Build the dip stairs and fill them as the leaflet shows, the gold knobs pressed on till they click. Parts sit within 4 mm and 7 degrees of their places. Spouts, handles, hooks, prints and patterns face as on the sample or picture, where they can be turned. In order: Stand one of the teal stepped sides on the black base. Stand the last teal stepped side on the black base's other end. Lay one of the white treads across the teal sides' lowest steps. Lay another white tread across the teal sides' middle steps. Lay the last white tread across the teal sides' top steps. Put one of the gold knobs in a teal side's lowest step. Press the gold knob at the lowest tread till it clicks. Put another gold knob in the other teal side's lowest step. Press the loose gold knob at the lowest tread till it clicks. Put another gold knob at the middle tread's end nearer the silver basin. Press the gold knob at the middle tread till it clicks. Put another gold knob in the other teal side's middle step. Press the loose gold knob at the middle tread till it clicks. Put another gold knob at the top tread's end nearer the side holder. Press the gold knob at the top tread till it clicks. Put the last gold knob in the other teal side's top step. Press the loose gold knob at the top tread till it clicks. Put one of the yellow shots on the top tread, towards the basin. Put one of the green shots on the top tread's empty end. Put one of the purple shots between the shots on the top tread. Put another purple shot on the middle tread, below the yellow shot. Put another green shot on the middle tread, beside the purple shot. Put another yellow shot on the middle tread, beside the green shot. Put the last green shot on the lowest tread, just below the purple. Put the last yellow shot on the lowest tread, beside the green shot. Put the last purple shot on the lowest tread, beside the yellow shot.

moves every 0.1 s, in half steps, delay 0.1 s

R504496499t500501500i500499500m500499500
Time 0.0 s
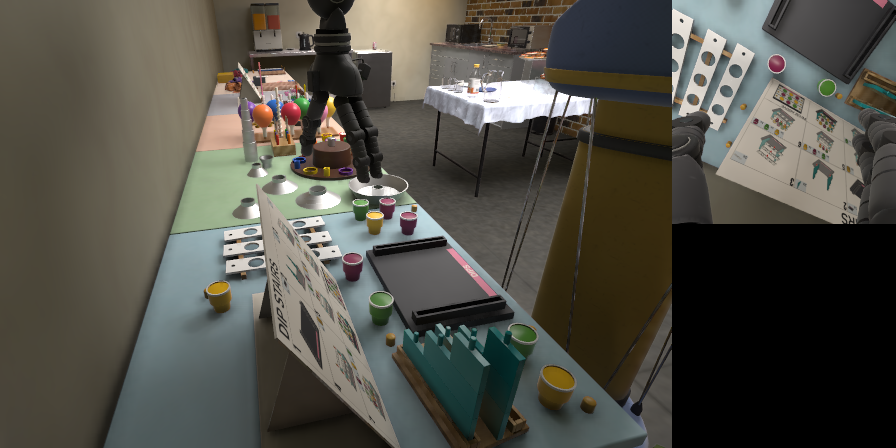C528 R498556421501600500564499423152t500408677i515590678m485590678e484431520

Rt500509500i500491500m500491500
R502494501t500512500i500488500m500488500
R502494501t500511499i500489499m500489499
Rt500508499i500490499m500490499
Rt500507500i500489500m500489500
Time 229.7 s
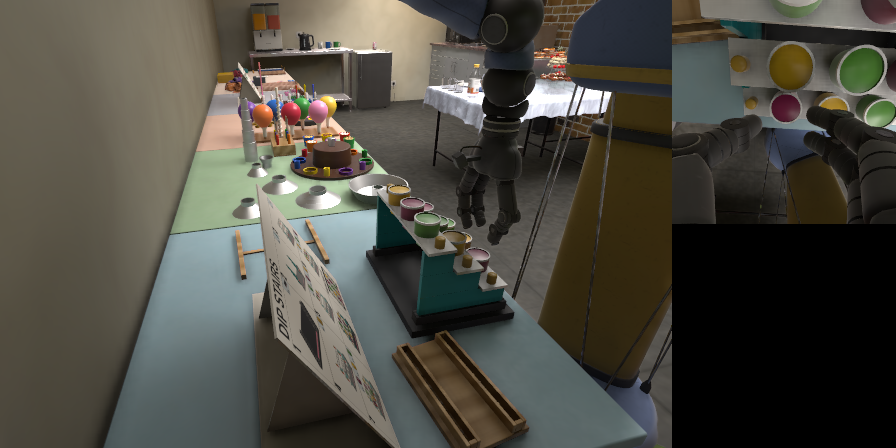C528 R569587413501600499478501598049t500463677i515534678m485535678e501459485

R502398499
R502404499e503416509
R502414499e507400506
R504432499e509420505
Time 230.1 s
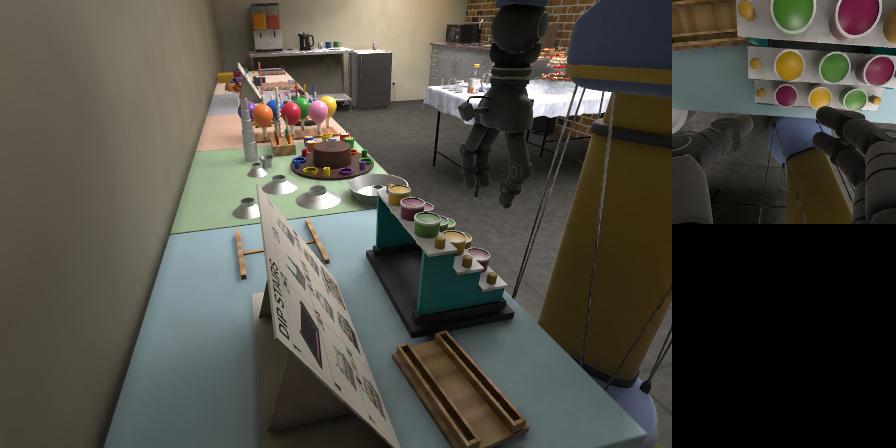C528 R569567413501600499478501598067t500454677i515544678m485544678e501443487

R504454501
R502476501
hold
R502498499
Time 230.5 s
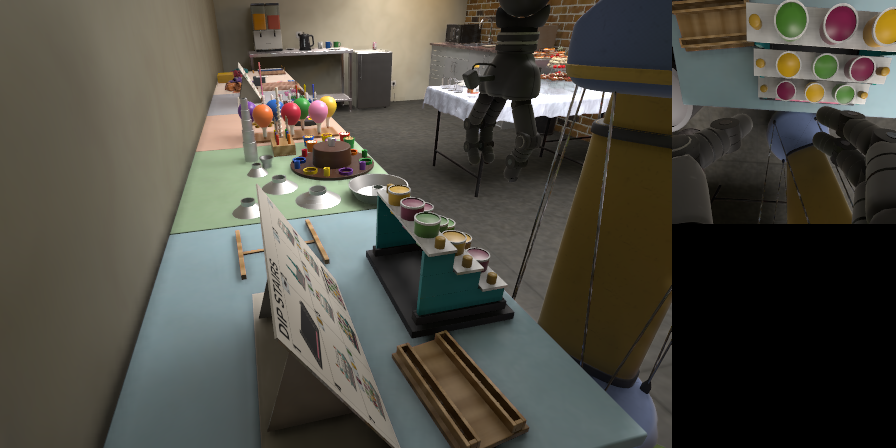C528 R569556413501600499478501598067t500454677i515544678m485544678e503431488

hold
hold
hold
hold
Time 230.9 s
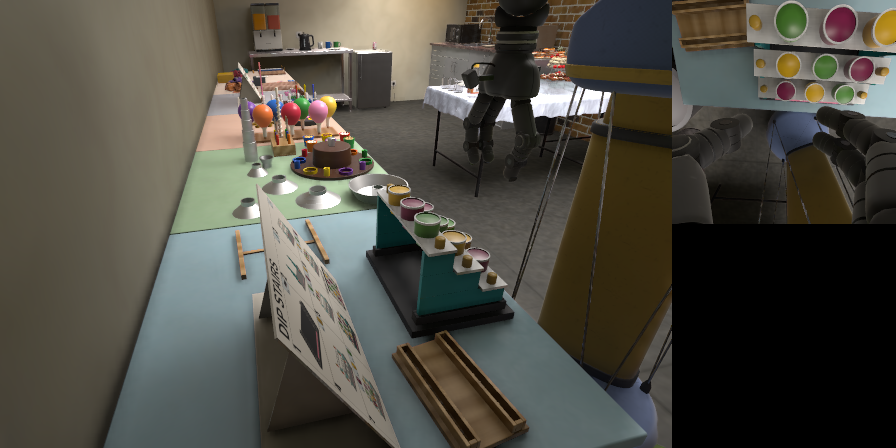C528 R569556413501600499478501598067t500454677i515544678m485544678e503431488

hold
hold
hold
hold
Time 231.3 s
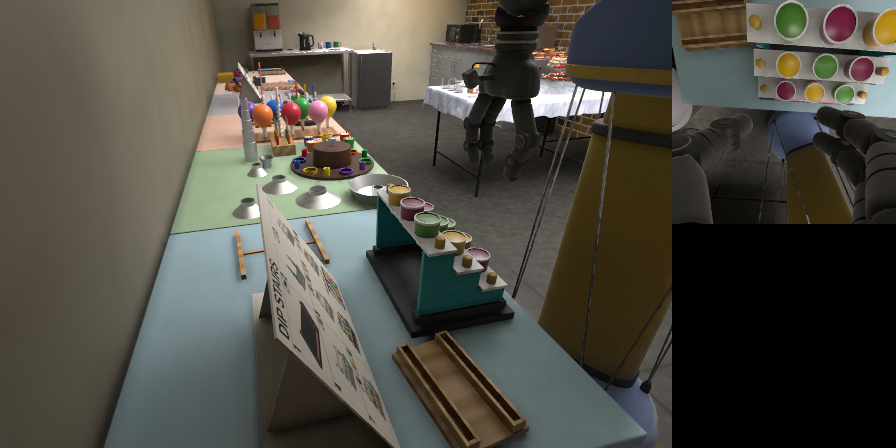C528 R569556413501600499478501598067t500454677i515544678m485544678e503431488

hold
hold
hold
hold
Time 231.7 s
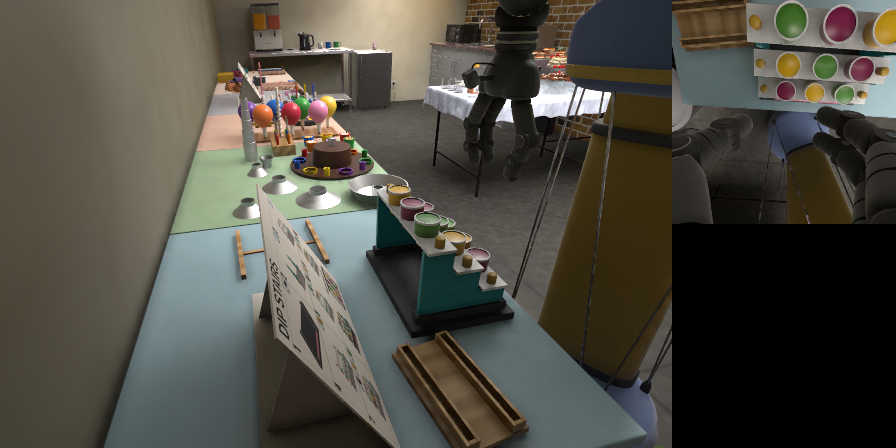C528 R569556413501600499478501598067t500454677i515544678m485544678e503431488

done
